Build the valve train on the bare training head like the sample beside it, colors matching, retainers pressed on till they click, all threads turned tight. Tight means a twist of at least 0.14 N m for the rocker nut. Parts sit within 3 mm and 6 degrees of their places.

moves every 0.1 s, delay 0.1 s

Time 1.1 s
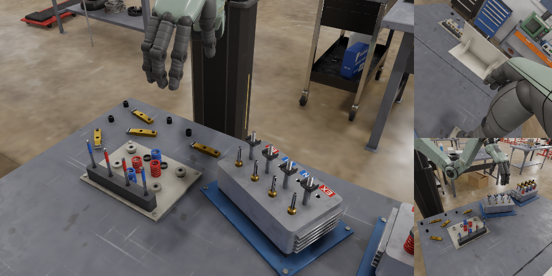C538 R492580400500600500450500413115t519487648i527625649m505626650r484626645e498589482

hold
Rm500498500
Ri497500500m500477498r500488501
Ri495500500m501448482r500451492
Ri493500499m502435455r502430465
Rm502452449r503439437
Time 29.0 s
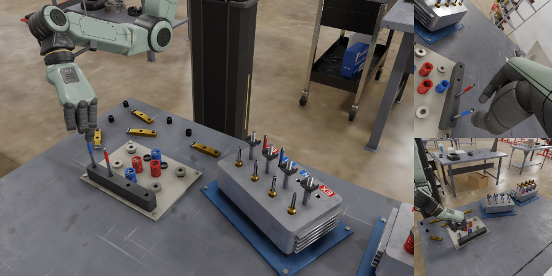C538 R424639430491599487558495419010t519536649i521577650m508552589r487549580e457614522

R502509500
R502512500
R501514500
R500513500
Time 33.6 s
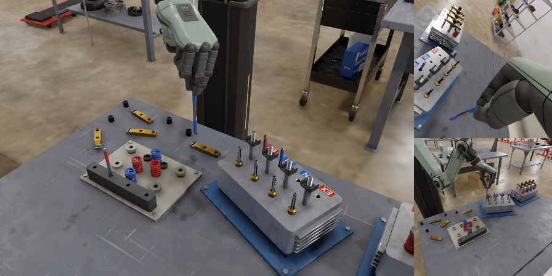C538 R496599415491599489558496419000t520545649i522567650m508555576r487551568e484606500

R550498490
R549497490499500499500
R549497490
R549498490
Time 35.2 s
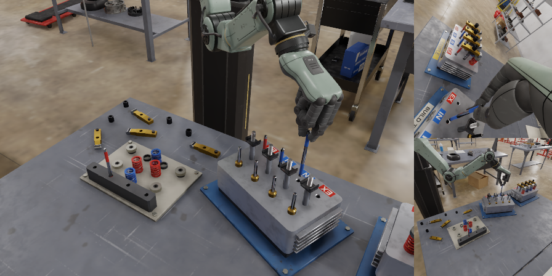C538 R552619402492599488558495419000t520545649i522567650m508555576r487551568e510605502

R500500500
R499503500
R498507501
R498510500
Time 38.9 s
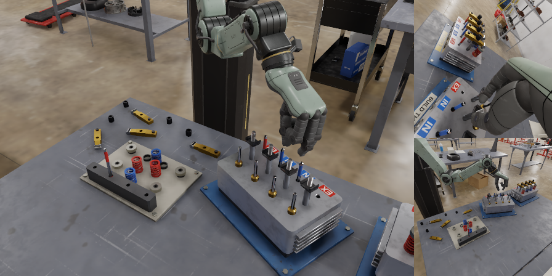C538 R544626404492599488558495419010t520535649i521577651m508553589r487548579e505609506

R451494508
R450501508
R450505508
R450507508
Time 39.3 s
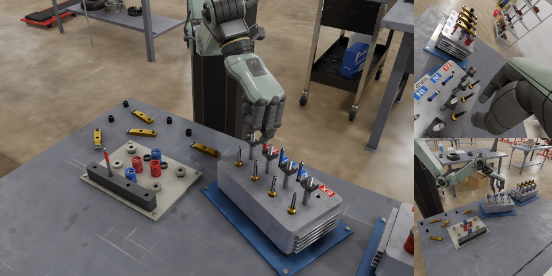C538 R523623407492599488558495419010t520535649i521577651m508553589r487548579e496612508

R450508508
R451509508500500500500
R451509508
R451508508500500501500
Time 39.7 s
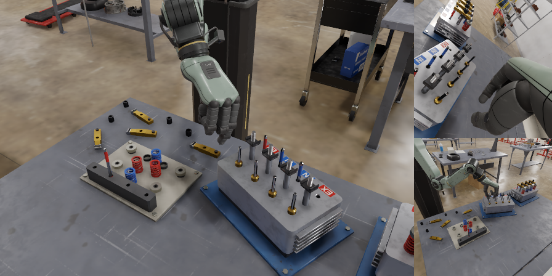C538 R501626411492599488558495419010t520535649i521577651m508553589r487548579e487615513

R452508507
R452509507
R451509508
R451509508
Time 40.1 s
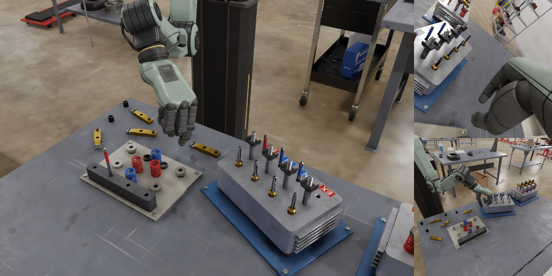C538 R479630414492599488559495419010t520535649i521577651m508553589r487548579e478616516

R451509508
R451509508
R452509508
R455509507
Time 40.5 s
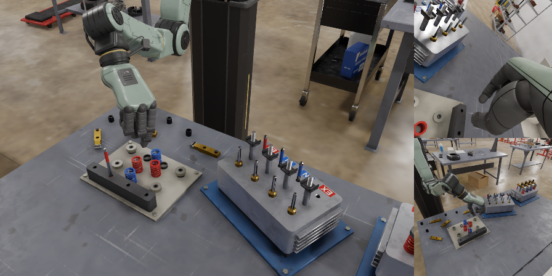C538 R457634418492599488559495419010t520535649i521577651m508553589r487548579e470615518

R458509506
R468508505
R480506504
R491503502
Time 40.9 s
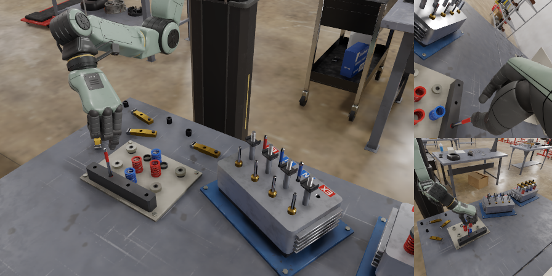C538 R440638421492599488559495419010t520535649i521577651m508553589r487548579e463614518

R498500500
hold
hold
R500505500499500500500
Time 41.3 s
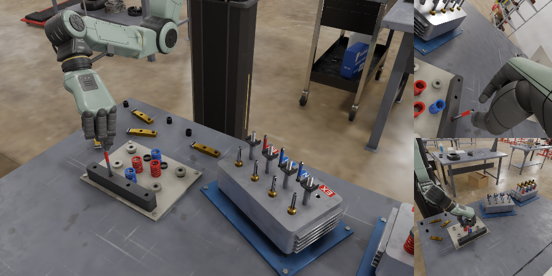C538 R437639422492599488558495419010t520535649i521577651m508553589r487548579e462614518

R500510500
R500513500
R501514500
R501512500
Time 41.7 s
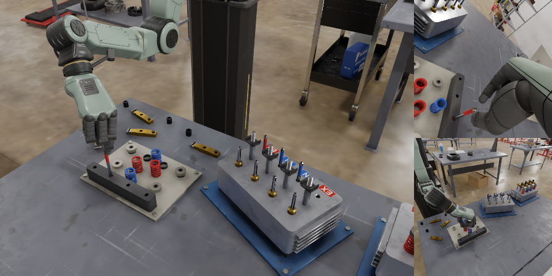C538 R437642422492599487558495419010t520535649i521577651m508553589r487548579e463614520

R500509500
hold
R500501500
hold
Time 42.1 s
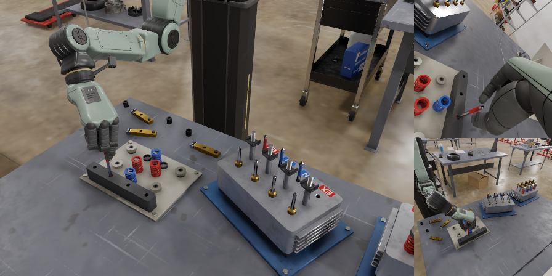C538 R437646422492599487559495419010t520535649i521577651m508553589r487548579e463615521

hold
Rt500504500i501495500
Rt500505500i501493500
Rt500505500
Rt499505500i500493500
Rt499505500i500494500
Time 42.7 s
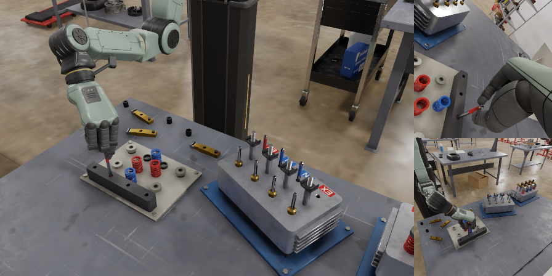C538 R437646422492599487558495419003t520540649i522571651m508553589r487548579e463615521

Rt500505500i501493500
Rt500503500
Rt501504499i501494498
Rt501508497i501491496m500500497r500501497
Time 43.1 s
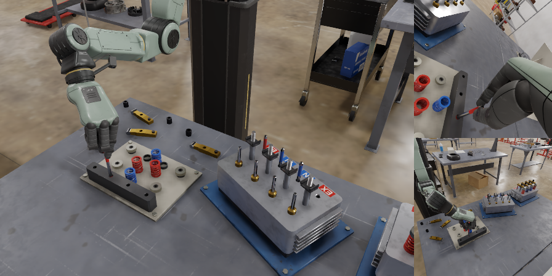C538 R437646422492599487558494419000t519543649i522567651m508553589r487548579e463615521

Rt502512496i502489496m500499496r500500496
Rt501511496
Rt501511496i502488496m500500496r500500497
Rt501511497m500500496r500500497
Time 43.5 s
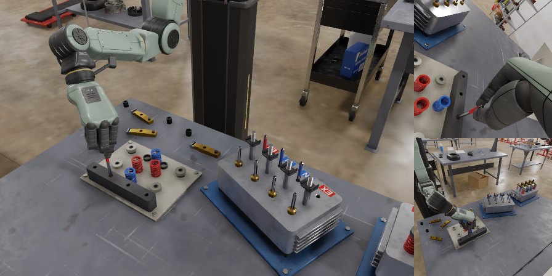C538 R437646421492599487558495419000t519544649i522566651m508552586r487548576e463615521

Rm500500496r500500497
Rm500500496r500501497
R500495500i502489496m500500496r500501497
R500488500
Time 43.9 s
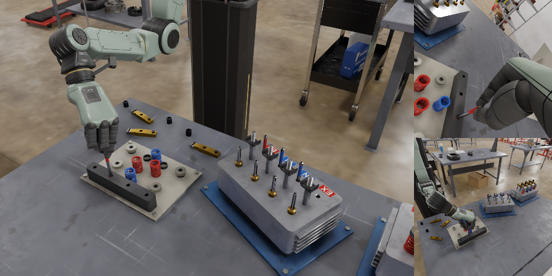C538 R437646422492599487558494419000t519544649i522565651m508552581r487549572e463615521

R500481500m500501497r500501497
R500477500
R500476500
R501477500m500501498r500502498
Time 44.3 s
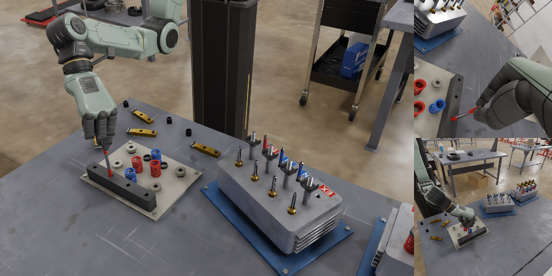C538 R437639421492599487558494419000t519544649i522565651m508553577r487550569e462614519

R508479498
R519482496
R531482493
R540479490
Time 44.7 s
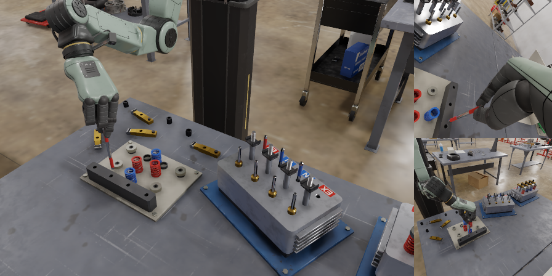C538 R441630421492599487558494419000t519544649i522565651m508554575r487552567e462613516

R545477489
R547477488
R547477488
R547477488
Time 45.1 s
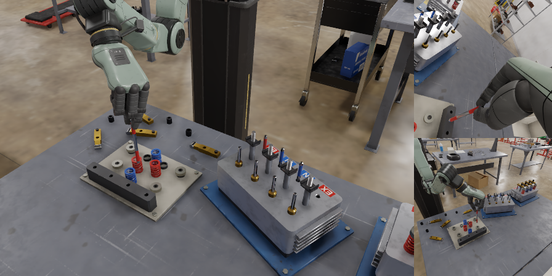C538 R460620416491599487558495419000t519544649i522565651m508554575r487552567e469612511

R547478489
R547478489
R547477488
R547477488t503511496
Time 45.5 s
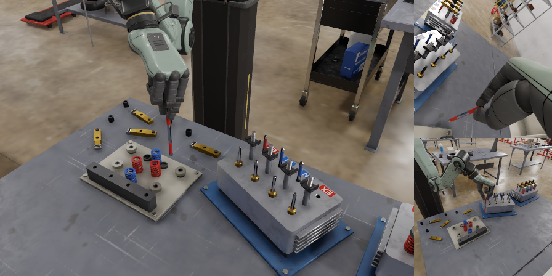C538 R481610410491599487558495419000t519544649i522565651m508554575r487552567e477609504

R547478488
R547479489
R548480489
R548481488
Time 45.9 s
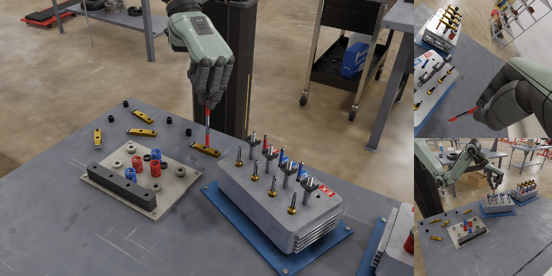C538 R502600405491599488558495419000t520544648i522565651m508554575r487552567e487603496

R548482488
R549485488
R550489488
R551494488
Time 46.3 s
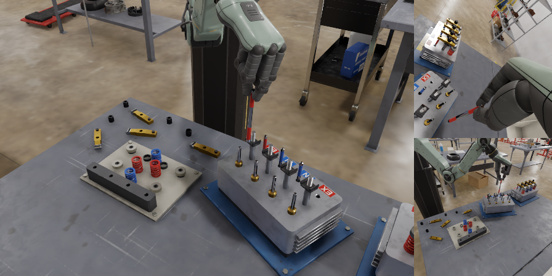C538 R524593399491599488558495419000t520544648i522565651m508554575r487552567e499596489

R551501488
R550510488
R544522489
R536533491
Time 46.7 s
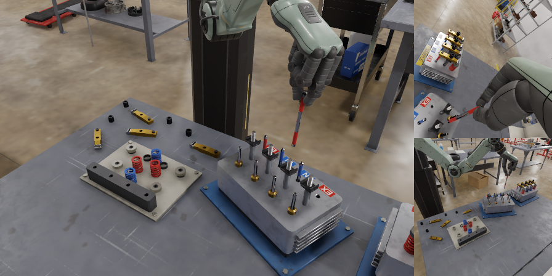C538 R547593394491599488558496419000t520544648i522565651m508554575r487552567e511591486

R526542493
R515546496
R507542498
R502532500
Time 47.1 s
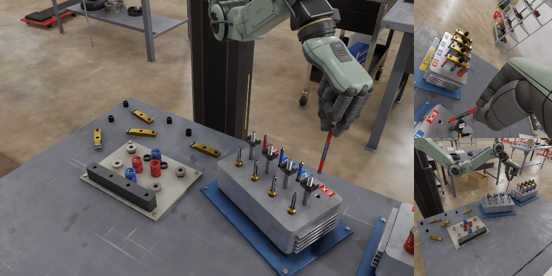C538 R559610390491599488558495419000t520544648i522565651m508554575r487552567e516593490

R500519500
R499508500
R499502500
hold
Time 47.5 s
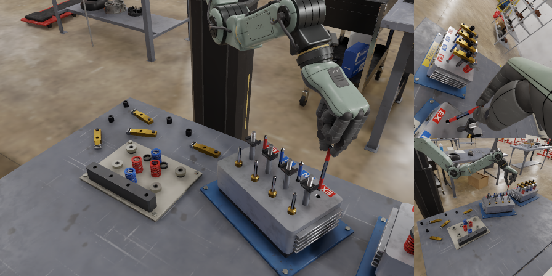C538 R560619390492599487558495419000t520544648i522565651m508554575r487552567e515596493

hold
R499503501499500499500
R499507501497500499500
R499510501
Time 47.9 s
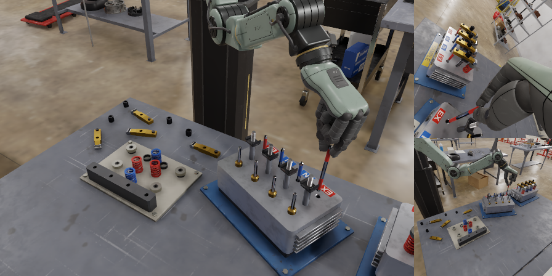C538 R560620390492599487558494419000t520544648i522565651m508554575r487552567e514597494

R500511501
R500515500
R500521500
R500525500
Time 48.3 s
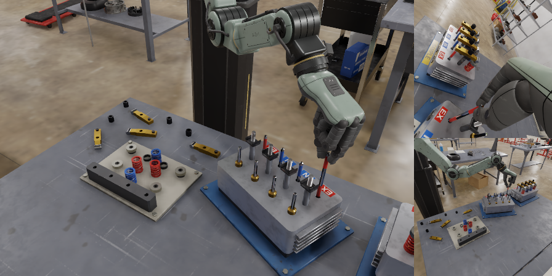C538 R560625390492599485558492419000t520544648i522565651m508554575r487552567e514599496

R500525500
R500523501
R500520501499500499500
R500516501
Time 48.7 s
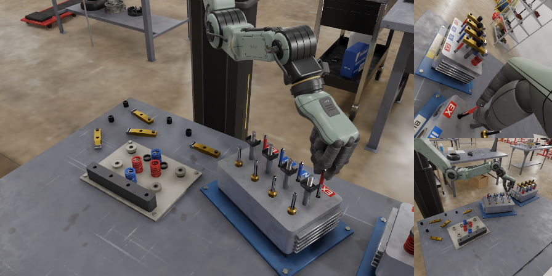C538 R560636390492599485558492419000t520544648i522565651m508554575r487552567e513602498

R499510500
R500505500
R500501500
hold
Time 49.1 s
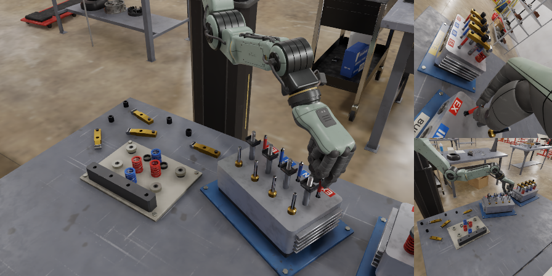C538 R560641390493598484558491419000t520544648i522565651m508554575r487552567e512603500

hold
Rt501505499i501494499
Rt500499500i500499500
Ri500500499
Ri500501499
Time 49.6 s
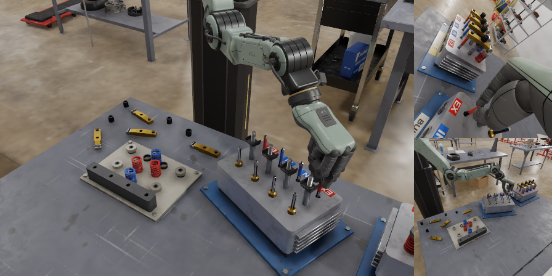C538 R560641390493598484558491419000t520542649i522566651m508554575r487552567e512603500

Rt500500499
Rt501499500i500502500
Rt500495500i499505500m500500501r500500501
Rt500491500i498511499m500500502r500498505
Rt500493500i499509500m500498508r500496508
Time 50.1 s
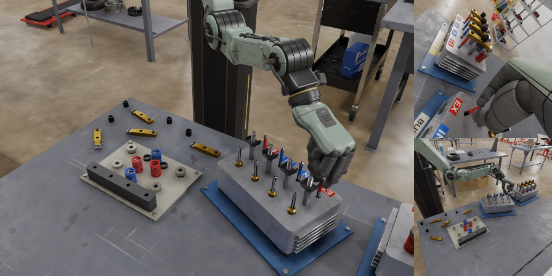C538 R560641390493598484558491419002t520541648i522569650m508554575r487552567e512603500

Rt500497500i499505500m500499506r500497508
Rt500501500m500499509r500499507
Rm500500506r500500505
R500496500m500500506
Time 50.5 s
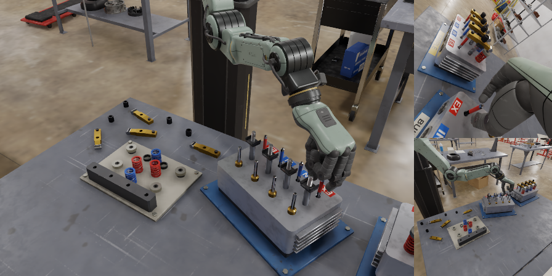C538 R560641390493598484558491419011t520534648i521577650m508553583r487549576e512603500

R500488500
R500482500
R500480500m500500501
R500485500
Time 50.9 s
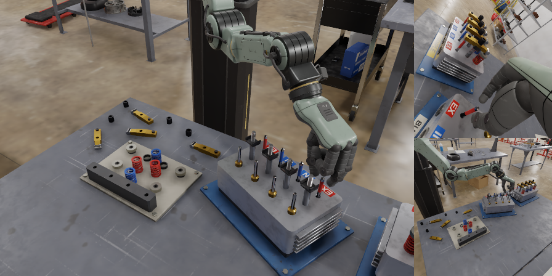C538 R560637390493598484558491419010t520535648i521577650m508552589r487549579e512602499

R500493500
hold
hold
hold
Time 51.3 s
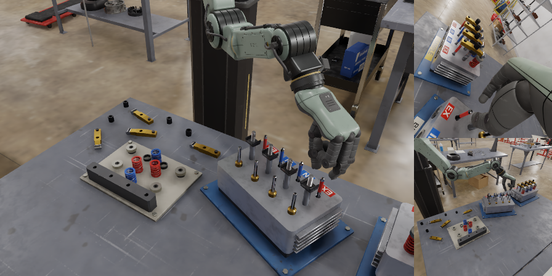C538 R560633390493598484558491419010t520535648i521577650m508552589r487549579e513601498

Rt500499501i500502501m499500501
Rt499489503i500514503m499501514
Rt499472503i504531503m498516540
Rt500460500i508540499m497551556
Rt501463496i508534495m500567544
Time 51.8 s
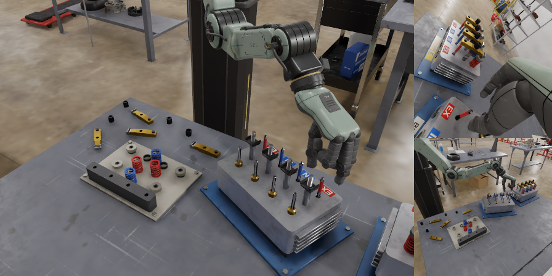C538 R560633390493598484558491419042t519518652i522600654m507558617r487549579e513601498

Ri507519496m502555521
Rm503530503
Rt500496499
hold
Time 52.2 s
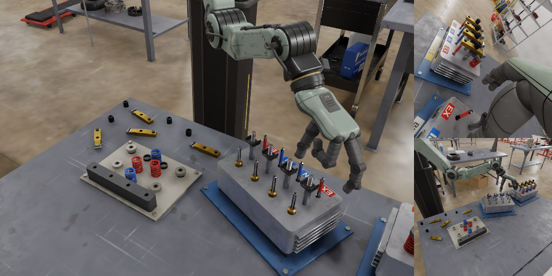C538 R560633390493598484558491419115t520488647i531625649m508623651r487549579e513601498

hold
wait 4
R497492502t500508502i500495501m500498500
R492484504t500511502i500491501m500494500
R480481509501500500500t500514501i500489501m500491500
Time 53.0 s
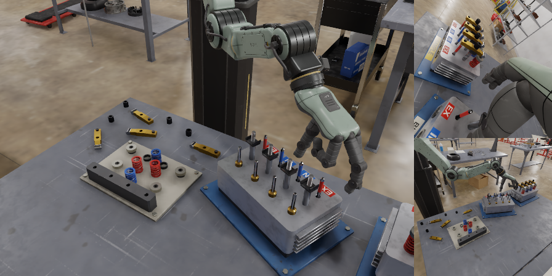C538 R560631390493598484558491419115t520488648i531624649m508625650r487549579e513602498

R467483515502499500500t500512500i500489500m500490500
R456489518502499499500t500509500i500490500m500489500
R452496520502499498500t500508500i500490500m500489500
R451501521503499499500t500509500i500490500m500489500
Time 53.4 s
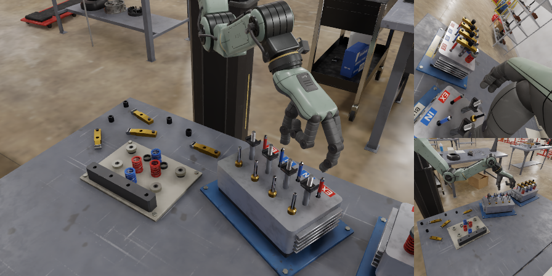C538 R547624396494599485559491420088t520504649i531610650m508613650r487549579e506606501

R451503521503498499500t500511500i500490500m500489500
R451506521503498499500t500510500i500490500m500489500
R450508522503499499500t500509500i500489500m500489500
R451509522503499499500t500509500i500489500m500489500
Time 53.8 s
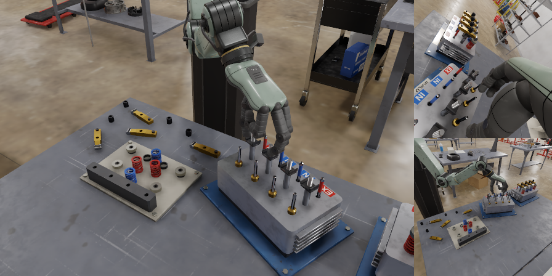C538 R525626406497599488561492421063t520516649i531597650m508599650r487549579e495612509

R451510521503499499500t500508500i500493500m500489500
R451511521503499499500t500509500i500494500m500494500
R452513521t500503500i500496500m500495500
R452515521503499500500t500503500
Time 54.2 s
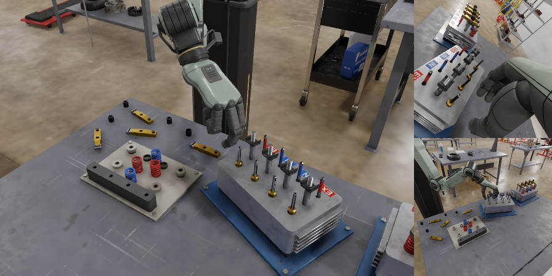C538 R504630416499600491562493422042t520526649i531587650m508586650r487549579e486616516

R453516520503499499500t500503499i500496499m500496499
R454519519502499499500t500502500i500499500m500499500
R456523519502499499500t500501500
R459527518503499500500i500501500
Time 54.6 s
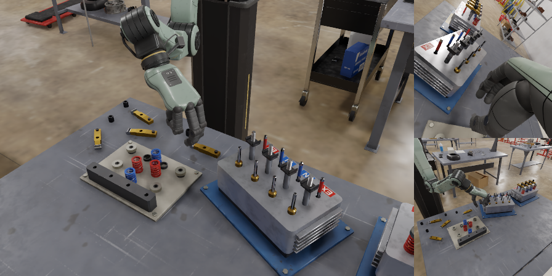C538 R483637425501600493563494423034t520529649i531582650m508583650r487549579e479619524

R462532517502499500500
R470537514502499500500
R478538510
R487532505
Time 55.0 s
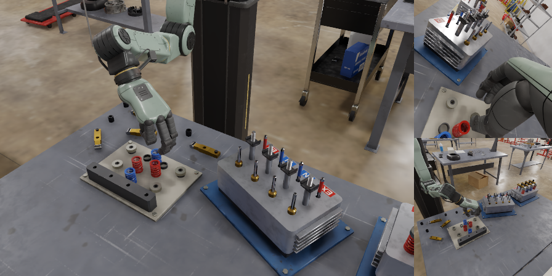C538 R467651433503600496565496424035t520529649i531583650m508583650r487549579e475621530

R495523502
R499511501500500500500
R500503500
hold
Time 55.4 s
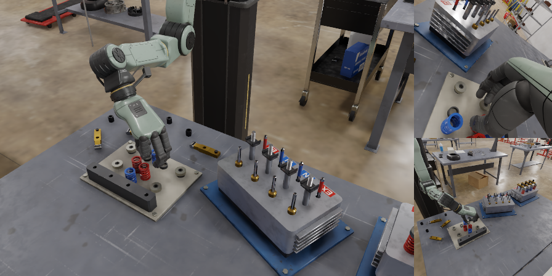C538 R464662434503600497565496424035t520529649i531583650m508583650r487549579e475622532

hold
R499497500500497500500t500502500i500499500m500498500
R498496499500494500500t500504499m500498499
R497496498500493500500t500508499i500497500m500496499r500500498
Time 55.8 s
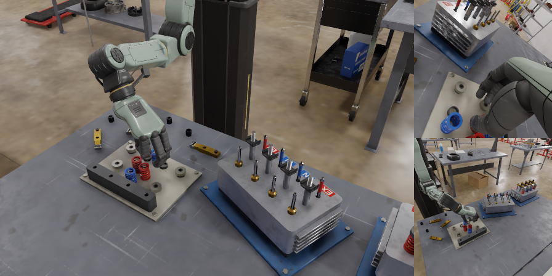C538 R463661434503600497567496426033t520530649i531583650m508582650r487549579e474621532

R497497498500492500500t500501500i500501500m500499500r500500501
R497499499500491500500i500499500r500500501
R497499498500490500500
R497499498500490500500
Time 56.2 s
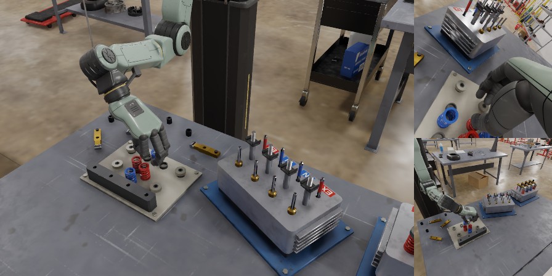C538 R462660434503600497576496435030t520533649i531582650m508581650r487549580e472620527

R496499498500490500500
R495500498500488500500
R494499497500485500500
R494500497501483500500
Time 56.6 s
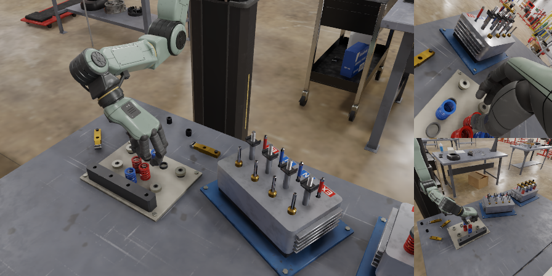C538 R460660433503600498587496450030t520532649i531581650m508581650r487549580e468617522

R494500497501483500500
R495501497500484500500
R495502497500485500500
R496503498500489500500
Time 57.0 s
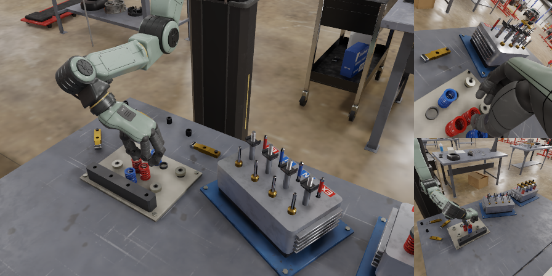C538 R458660431504600499596496474030t520532649i531581650m508581650r487549580e464611512

R497503499500493500500
hold
R500500500500499501500
hold
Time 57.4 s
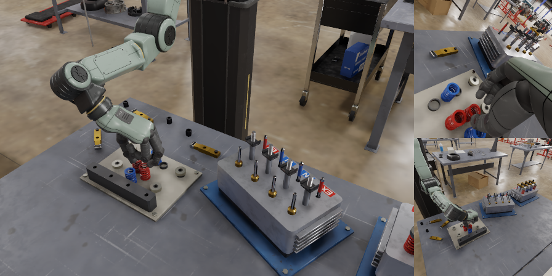C538 R457661431504600499598496483030t520532649i531581650m508581650r487549580e462608508

hold
R500504500
R500509500
R501512500
